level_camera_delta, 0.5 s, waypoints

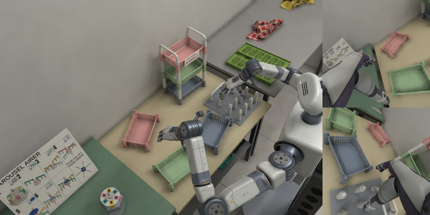R 288 1332 1165, 0 100 0, -100 0 -9, 96, tips 15 -12 123, 23 106 124, 6 106 125, -10 40 66, -21 39 60. L -46 1165 763, 0 100 0, 82 0 -58, 96, tips 15 12 123, 21 -106 124, 4 -106 125, -13 -107 122, -28 -104 102. Base. Camera 1508, -7 77 64, 100 9 0

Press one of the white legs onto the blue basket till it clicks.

R500547500500500500468t500521501i501476501m500479500r500500500l500500500 L506562473488515490469t500479501i500521501m500521500r500522500l501515506
